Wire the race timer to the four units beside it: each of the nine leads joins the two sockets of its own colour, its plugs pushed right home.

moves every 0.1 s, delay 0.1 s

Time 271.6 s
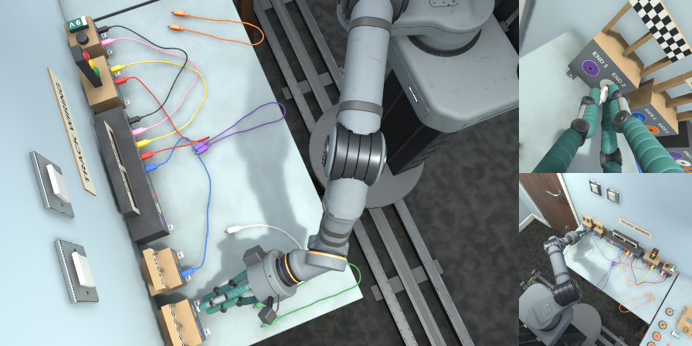C574 R471756246419548468455412482014e536673304

R480496496
R481497497
R482497497
R483497498
R490498498
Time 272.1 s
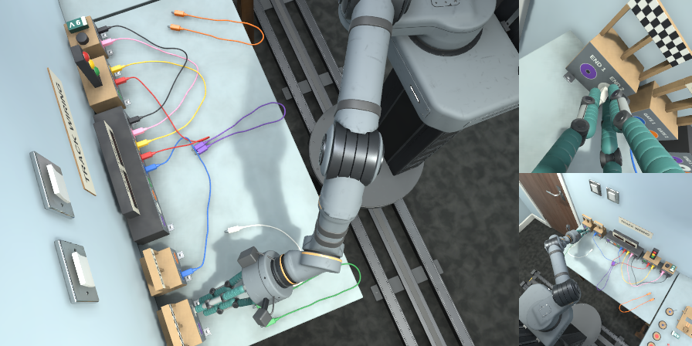C574 R469756246420550467454413481014e535672304

R497500499
R498500500
hold
hold
hold
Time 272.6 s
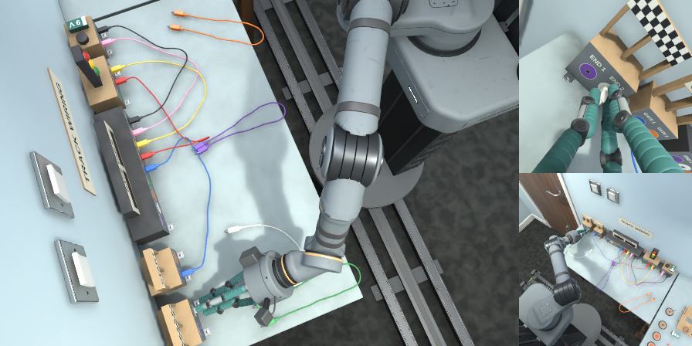C574 R469756246418548467456412482014e536673305

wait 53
R498500500499500501510
R498500500499500501507
R498500500
hold
R504497502
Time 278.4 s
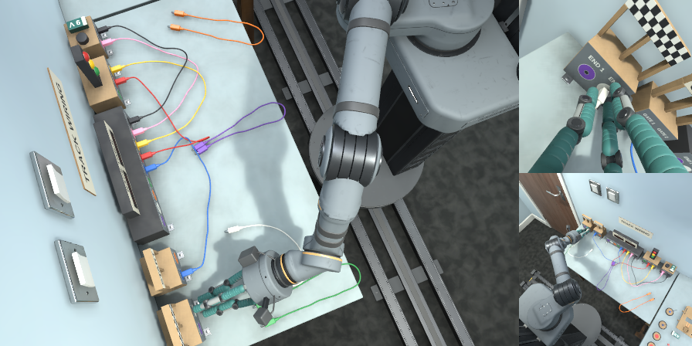C574 R469756246418547467456412483021e536674305

R514490507
R524485515500501500505
R529484525501502500500
R530487535501503500500
R527493542500505500500
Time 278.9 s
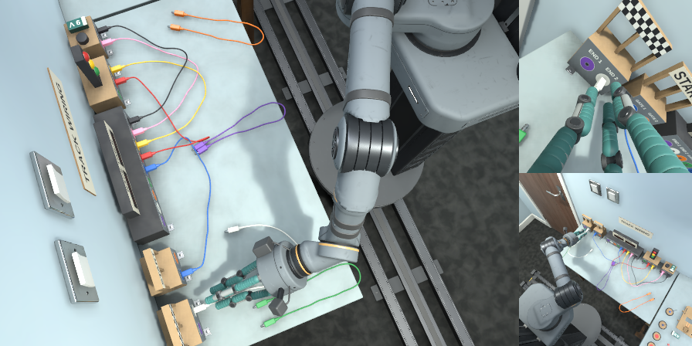C574 R479750253418547468456412483026e544664309

R524498547500506500500
R523501548501506500500
R523502548501506500500
R523504547501506501500
R521508545500505501500
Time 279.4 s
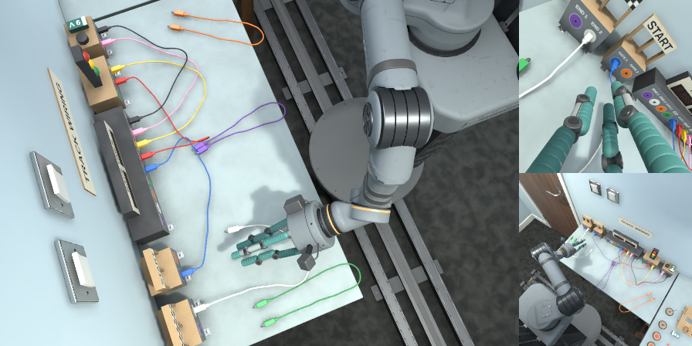C574 R492749278416547475454412487026e555658317

R518514539500504500500
R513515529501503500500
R507509514
hold
R500500500
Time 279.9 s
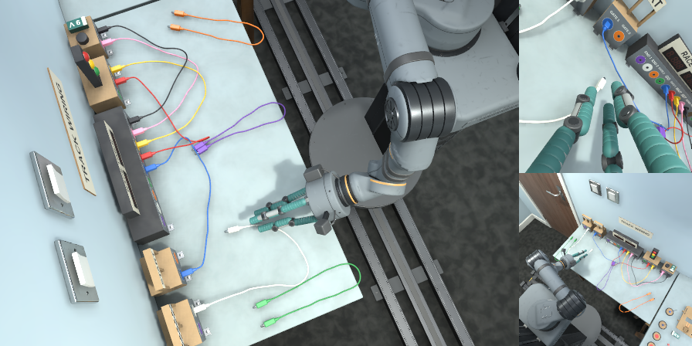C574 R499754292414547479455412489026e561661319

hold
R497501500
R489504497
R481507495
R476509494
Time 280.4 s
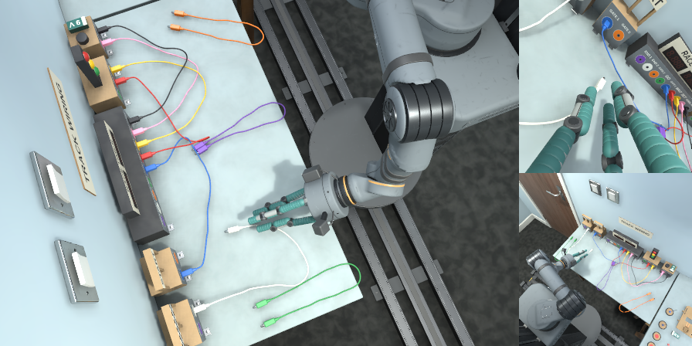C574 R496755292414547479454412489026e558663319

R477511494
R484513496
R491513498e491515503
R495510498
R498507499499499500474
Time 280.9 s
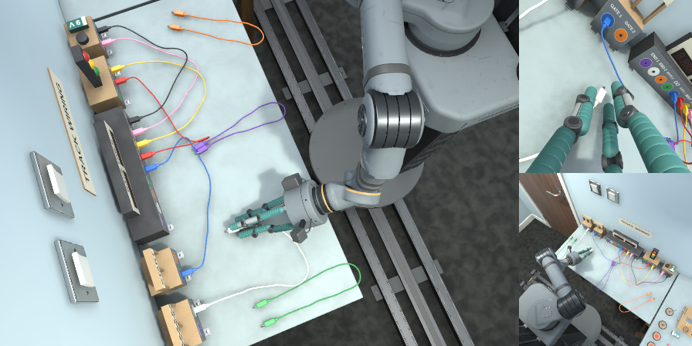C574 R487762289414547480454412489026e551670319

R500505500
hold
hold
hold
hold
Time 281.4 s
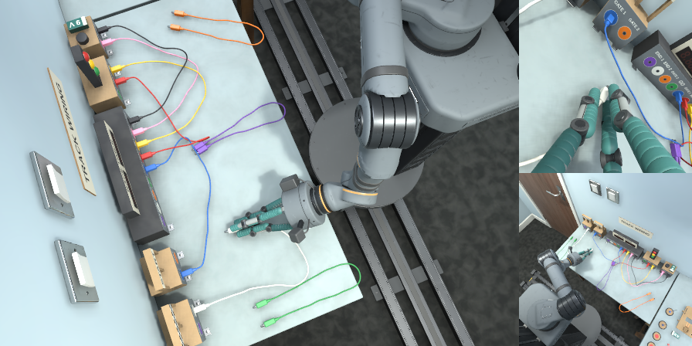C574 R487763289414547478455412489014e551671319

hold
hold
hold
hold
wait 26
R499487501
